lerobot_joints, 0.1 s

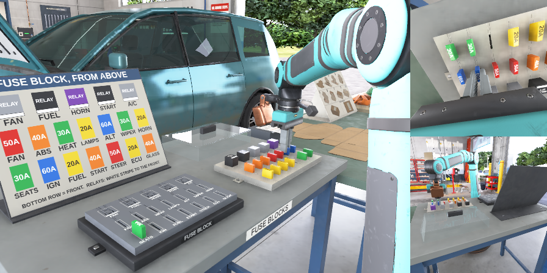R joints 57 6 99 0 75 -47, 414 -550 41, 0 0 -100, 18 98 0, 8. Camera 123 389 354, 51 -81 -28, -85 -53 1
{"j1.pos": 57.4, "j2.pos": 6.2, "j3.pos": 99.0, "j4.pos": 0.2, "j5.pos": 74.5, "j6.pos": -46.9, "grip.pos": 7}

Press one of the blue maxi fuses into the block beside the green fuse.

{"j1.pos": 57.1, "j2.pos": 5.3, "j3.pos": 96.8, "j4.pos": 0.2, "j5.pos": 77.6, "j6.pos": -46.6, "grip.pos": 0}
